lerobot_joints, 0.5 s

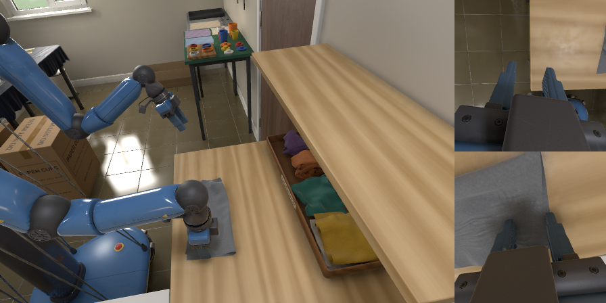R joints 2 25 73 1 -98 5, 585 -232 15, 0 2 -100, -12 -99 -2, 44. L joints 4 8 115 6 -99 -12, 545 227 136, 42 -7 -91, -18 -98 0, 39. Torso joints 662. Base. Camera 645 -606 668, 6 76 -65, 99 -14 -8
{"right_j1.pos": 2.3, "right_j2.pos": 24.6, "right_j3.pos": 73.1, "right_j4.pos": 1.0, "right_j5.pos": -97.6, "right_j6.pos": 4.7, "right_grip.pos": 47, "left_j1.pos": 4.2, "left_j2.pos": 8.3, "left_j3.pos": 115.5, "left_j4.pos": 6.0, "left_j5.pos": -99.4, "left_j6.pos": -12.3, "left_grip.pos": 42, "t1.pos": 662.2, "forward.pos": 0.0, "left.pos": 0.0, "turn_left.pos": 0.0}

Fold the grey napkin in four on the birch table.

{"right_j1.pos": 2.2, "right_j2.pos": 24.8, "right_j3.pos": 71.9, "right_j4.pos": 1.3, "right_j5.pos": -96.5, "right_j6.pos": 5.0, "right_grip.pos": 40, "left_j1.pos": 4.2, "left_j2.pos": 8.4, "left_j3.pos": 115.3, "left_j4.pos": 5.9, "left_j5.pos": -99.4, "left_j6.pos": -12.2, "left_grip.pos": 42, "t1.pos": 661.9, "forward.pos": 0.1, "left.pos": 0.0, "turn_left.pos": 0.0}
